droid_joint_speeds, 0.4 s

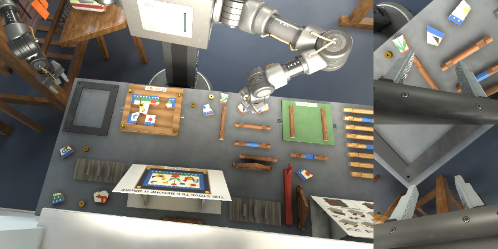R joints 116 71 -130 120 -73 0 -115, 385 -473 122, 0 0 -100, 94 -34 0, 64. L joints 121 61 -132 134 -78 15 114, 306 407 163, -28 4 -96, 66 74 -16, 73. Torso joints 686. Base. Camera 840 232 1179, -34 -7 -94, -21 98 1

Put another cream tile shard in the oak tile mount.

[-0.01, 0.00, 0.00, 0.00, 0.01, -0.01, 0.00, 0.42, -0.19, 0.58, -0.09, 0.06, 0.09, -0.66, -2.02, 0.34, 0.002, 0.000, 0.000, 0.000]
